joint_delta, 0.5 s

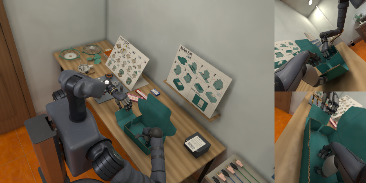R joints 37 28 -52 107 53 -70 -10, 462 -23 17, 0 -1 -100, 40 92 -1, 31, tips 15 22 124, 21 67 124, 4 68 124, -13 70 121, -28 73 109. L joints 9 42 -4 96 115 -75 -75, 454 216 91, 12 -62 -78, -14 77 -63, 48, tips 15 -14 125, 21 -78 125, 4 -78 125, -13 -78 122, -27 -80 109. Torso joints 674. Base. Camera -190 -647 1211, 49 57 -66, 81 -58 9

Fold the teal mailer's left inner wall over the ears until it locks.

R487501494483496517485485t501513498i500497500m500499500r500499500 L632479362571388535657497t500497499i500501500m500501500r500500500l500499500 T498 B500500500
